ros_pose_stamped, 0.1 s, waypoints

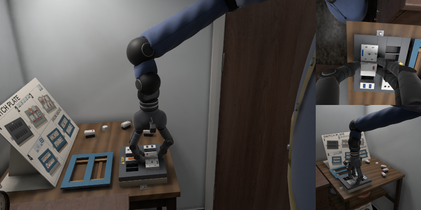R 577 -310 64, 1 -2 -100, 85 53 0, 43, tips 0 -33 177, 15 32 178, -15 33 178. Base. Camera 194 372 567, 42 -82 -38, -89 -45 -3
pose: {position: {x: 0.5770, y: -0.3104, z: 0.0641}, orientation: {x: 0.483, y: 0.876, z: -0.006, w: 0.010}}
gripper: {position: 0.0432}
thumb: {thumb_x: 0.0000, thumb_y: -0.0335, thumb_z: 0.1767}
index: {index_x: 0.0152, index_y: 0.0318, index_z: 0.1776}
middle: {middle_x: -0.0152, middle_y: 0.0326, middle_z: 0.1777}
base: {forward: 0.0000, left: 0.0000, turn_left: 0.000}

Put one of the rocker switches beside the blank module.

pose: {position: {x: 0.5774, y: -0.3104, z: 0.0656}, orientation: {x: 0.482, y: 0.876, z: -0.006, w: 0.010}}
gripper: {position: 0.0467}
thumb: {thumb_x: 0.0000, thumb_y: -0.0357, thumb_z: 0.1767}
index: {index_x: 0.0152, index_y: 0.0328, index_z: 0.1776}
middle: {middle_x: -0.0152, middle_y: 0.0338, middle_z: 0.1776}
base: {forward: 0.0000, left: 0.0000, turn_left: 0.001}
